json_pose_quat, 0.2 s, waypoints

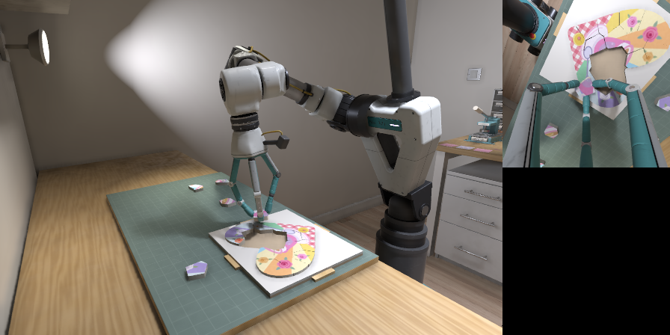R 559 37 864, -13 3 -99, 98 15 -12, 29, tips 0 -22 199, 18 10 199, -18 11 199. Base. Camera 850 628 1169, -40 -87 -28, -90 43 -3
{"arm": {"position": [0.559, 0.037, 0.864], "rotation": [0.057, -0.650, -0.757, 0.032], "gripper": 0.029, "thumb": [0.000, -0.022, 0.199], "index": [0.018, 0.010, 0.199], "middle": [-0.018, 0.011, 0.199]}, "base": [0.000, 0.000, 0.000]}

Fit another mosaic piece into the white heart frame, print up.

{"arm": {"position": [0.549, 0.091, 0.854], "rotation": [0.061, -0.735, -0.674, 0.041], "gripper": 0.015, "thumb": [0.000, -0.015, 0.197], "index": [0.008, 0.005, 0.196], "middle": [-0.008, 0.004, 0.196]}}
